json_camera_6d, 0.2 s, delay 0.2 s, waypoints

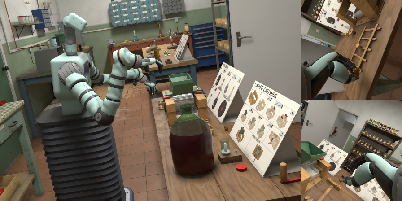R 26 -133 1500, 42 66 63, 85 -53 -1, 25, tips 13 20 104, 20 58 105, 5 59 105. L 15 -48 2293, 18 86 48, -96 5 28, 8, tips 13 -28 104, 21 -46 105, 5 -51 105. Base. Camera 1409, -15 -95 -27
{"right": {"position": [0.026, -0.133, 1.500], "rotation": [-0.322, -0.538, 0.779, 0.850, -0.527, -0.013], "gripper": 0.025, "thumb": [0.013, 0.020, 0.104], "index": [0.020, 0.058, 0.105], "middle": [0.005, 0.059, 0.105]}, "left": {"position": [0.015, -0.048, 2.293], "rotation": [-0.223, 0.509, -0.831, -0.958, 0.046, 0.285], "gripper": 0.008, "thumb": [0.013, -0.028, 0.104], "index": [0.021, -0.046, 0.105], "middle": [0.005, -0.051, 0.105]}, "base": [0.000, 0.000, 0.000]}

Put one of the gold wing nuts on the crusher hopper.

{"right": {"position": [0.026, -0.133, 1.499], "rotation": [-0.322, -0.539, 0.779, 0.850, -0.526, -0.013], "gripper": 0.025, "thumb": [0.013, 0.020, 0.104], "index": [0.020, 0.058, 0.105], "middle": [0.005, 0.059, 0.105]}, "left": {"position": [0.010, -0.057, 2.192], "rotation": [-0.479, 0.482, -0.734, -0.848, -0.039, 0.529], "gripper": 0.000, "thumb": [0.014, -0.039, 0.101], "index": [0.019, -0.041, 0.104], "middle": [0.005, -0.046, 0.102]}, "base": [0.000, -0.001, 0.000]}
